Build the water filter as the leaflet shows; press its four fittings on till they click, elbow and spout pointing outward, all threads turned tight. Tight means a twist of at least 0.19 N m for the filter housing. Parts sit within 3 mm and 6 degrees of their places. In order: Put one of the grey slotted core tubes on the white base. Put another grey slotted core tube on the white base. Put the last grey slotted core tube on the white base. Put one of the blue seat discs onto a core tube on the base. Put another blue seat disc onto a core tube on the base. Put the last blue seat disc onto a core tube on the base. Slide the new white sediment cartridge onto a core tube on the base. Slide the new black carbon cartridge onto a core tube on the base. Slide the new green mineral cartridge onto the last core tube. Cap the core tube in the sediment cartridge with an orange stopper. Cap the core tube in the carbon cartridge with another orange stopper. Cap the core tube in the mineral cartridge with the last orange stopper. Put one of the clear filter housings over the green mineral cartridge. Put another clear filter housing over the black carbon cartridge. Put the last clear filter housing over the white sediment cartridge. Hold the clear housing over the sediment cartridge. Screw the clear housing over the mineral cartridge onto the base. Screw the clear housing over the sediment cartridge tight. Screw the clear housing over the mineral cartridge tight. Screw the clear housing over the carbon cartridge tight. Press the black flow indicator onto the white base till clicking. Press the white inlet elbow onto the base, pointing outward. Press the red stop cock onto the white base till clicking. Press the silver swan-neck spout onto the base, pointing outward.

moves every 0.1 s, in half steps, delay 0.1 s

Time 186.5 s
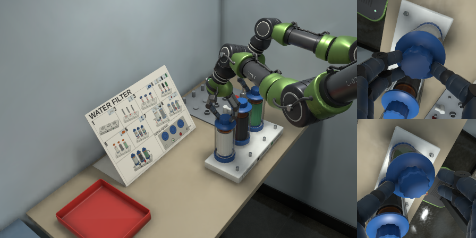C537 R564686545520598498598480494055t500463645i512535646m488535646e631620482 L530688504517598491412520542030t500525644i512475647m488479646e569619421

R499496492500366502500
R499496492500366500500
R501496492500364502500
R503496492500364500500
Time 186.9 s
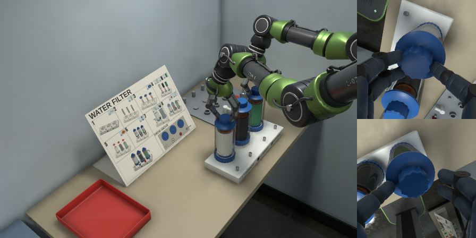C537 R564686544516598513578480559055t500463645i512535646m488535646e629617485 L530688504517598491412520542030t500525644i512475647m488479646e569619421

R503496492498366500500
R503496492498366500500
R503496492498366500500
R503496492498366500500
